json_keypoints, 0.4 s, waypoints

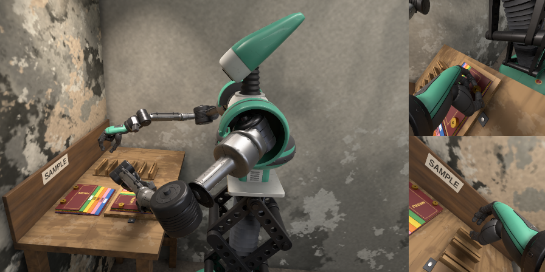R 606 -181 998, 33 6 -94, 93 17 34, 21, tips 15 29 125, 24 65 125, 6 65 125, -10 40 66, -21 39 60. L 357 86 888, 1 0 -100, 42 91 1, 6, tips 19 -31 106, 18 -61 108, 7 -45 63, -10 -43 56, -22 -42 51. Base. Camera 144 908 1500, 2 -94 -35, -100 -4 6
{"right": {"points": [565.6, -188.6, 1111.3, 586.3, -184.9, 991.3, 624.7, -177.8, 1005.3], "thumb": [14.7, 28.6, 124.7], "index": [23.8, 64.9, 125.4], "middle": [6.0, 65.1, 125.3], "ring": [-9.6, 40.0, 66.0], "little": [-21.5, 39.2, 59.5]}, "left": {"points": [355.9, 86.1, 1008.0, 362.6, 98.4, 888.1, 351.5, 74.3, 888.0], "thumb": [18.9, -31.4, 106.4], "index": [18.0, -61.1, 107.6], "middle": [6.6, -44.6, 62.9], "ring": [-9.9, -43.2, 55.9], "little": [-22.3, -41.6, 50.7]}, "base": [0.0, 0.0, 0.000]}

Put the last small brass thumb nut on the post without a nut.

{"right": {"points": [565.9, -188.9, 1111.1, 586.5, -185.0, 991.1, 625.1, -177.9, 1005.2], "thumb": [14.8, 28.6, 124.8], "index": [23.9, 65.0, 125.3], "middle": [5.5, 64.7, 125.5], "ring": [-9.6, 40.0, 66.2], "little": [-21.3, 39.2, 59.6]}, "left": {"points": [354.1, 85.5, 1007.2, 364.4, 88.3, 887.2, 345.4, 82.2, 887.1], "thumb": [20.0, -46.4, 98.4], "index": [21.6, -45.2, 98.6], "middle": [6.6, -44.6, 62.8], "ring": [-10.0, -43.3, 55.7], "little": [-21.2, -41.3, 51.5]}, "base": [0.2, 0.1, 0.000]}
